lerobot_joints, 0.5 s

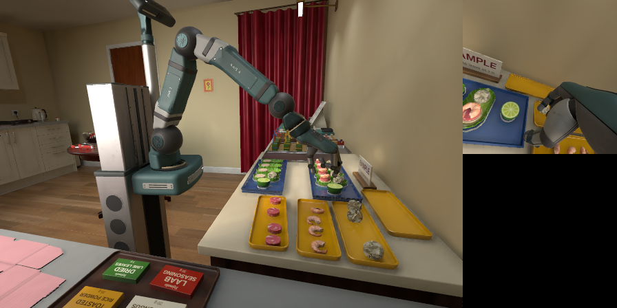R joints 14 16 114 11 21, 598 -111 94, 11 19 -98, 86 -51 -1, 29, tips 15 16 125, 15 77 126, 6 44 74. Torso joints 519. Base. Camera 424 -799 314, -15 96 -23, 99 14 -4
{"j1.pos": 14.4, "j2.pos": 16.4, "j3.pos": 114.4, "j4.pos": 10.9, "j5.pos": 20.9, "grip.pos": 30, "thumb_x.pos": 14.7, "thumb_y.pos": 16.4, "thumb_z.pos": 124.6, "index_x.pos": 15.4, "index_y.pos": 77.2, "index_z.pos": 125.6, "middle_x.pos": 5.8, "middle_y.pos": 43.9, "middle_z.pos": 74.4, "t1.pos": 519.4, "forward.pos": 0.0, "left.pos": 0.0, "turn_left.pos": 0.0}

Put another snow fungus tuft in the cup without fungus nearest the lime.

{"j1.pos": 19.5, "j2.pos": 28.5, "j3.pos": 104.4, "j4.pos": 4.9, "j5.pos": 33.7, "grip.pos": 31, "thumb_x.pos": 14.8, "thumb_y.pos": 16.1, "thumb_z.pos": 124.6, "index_x.pos": 15.3, "index_y.pos": 77.2, "index_z.pos": 125.5, "middle_x.pos": 5.7, "middle_y.pos": 44.0, "middle_z.pos": 74.4, "t1.pos": 519.4, "forward.pos": -0.1, "left.pos": 0.0, "turn_left.pos": 0.0}
